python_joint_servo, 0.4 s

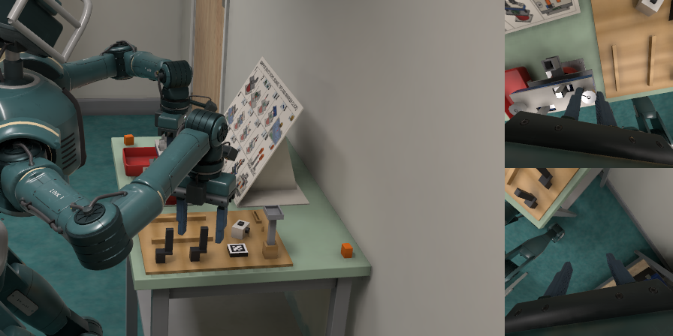R joints 98 70 -78 119 -77 106 -8, 367 -302 187, 0 0 -100, 86 -51 0, 64. L joints 88 47 -77 120 -86 101 -132, 379 167 131, 0 0 -100, -43 -90 0, 25. Torso joints 319. Base. Camera 125 -1615 930, 22 88 -41, 97 -21 7
right.servo_j([1.713, 1.222, -1.354, 2.078, -1.348, 1.851, -0.145])
right.gripper.move(0.064)
left.servo_j([1.536, 0.823, -1.347, 2.100, -1.494, 1.756, -2.302])
left.gripper.move(0.025)
torso.move(0.319)
base.move(0.000, 0.000, 0.000)

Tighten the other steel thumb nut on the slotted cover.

right.gripper.move(0.063)
left.servo_j([1.535, 0.822, -1.346, 2.099, -1.494, 1.758, -2.303])
left.gripper.move(0.040)
